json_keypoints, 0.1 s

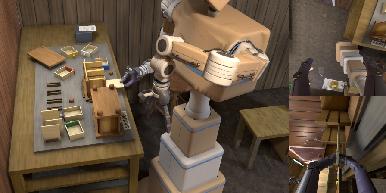R 234 -393 66, 94 34 -1, 0 -1 -100, 0, tips 0 -9 145, 0 8 146. L 359 195 322, 0 0 -100, 0 -100 0, 126, tips 0 75 146, 0 -74 147. Base. Camera 918 1053 1205, -40 -69 -61, -88 47 4
{"right": {"points": [121.0, -434.7, 66.5, 233.7, -393.2, 75.8, 233.6, -393.4, 55.8], "thumb": [0.0, -8.6, 145.4], "index": [0.0, 7.8, 145.9]}, "left": {"points": [359.7, 195.3, 442.1, 359.5, 122.4, 322.1, 359.4, 268.5, 322.2], "thumb": [0.0, 74.6, 146.0], "index": [0.0, -74.1, 146.5]}, "base": [0.0, 0.0, 0.000]}

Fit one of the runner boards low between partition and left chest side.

{"right": {"points": [125.8, -435.5, 66.7, 238.4, -394.0, 76.3, 238.4, -394.2, 55.8], "thumb": [0.0, 4.4, 138.4], "index": [0.0, -13.2, 135.0]}, "left": {"points": [359.4, 195.4, 442.2, 359.3, 122.4, 322.2, 359.3, 268.5, 322.2]}, "base": [0.1, 0.0, 0.000]}
